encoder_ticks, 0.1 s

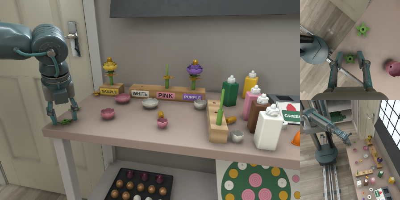R joints -42 82 21 25 20 -82 -92, 370 396 819, -22 26 -94, 75 66 0, 41. Torso joints 615. Base. Camera 737 -37 1077, -22 90 -38, 97 23 -1
1566,2979,21,25,2277,1118,1003,41,615,0,0,2048

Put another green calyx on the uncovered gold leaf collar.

1567,2995,22,26,2276,1106,1019,35,615,0,0,2048
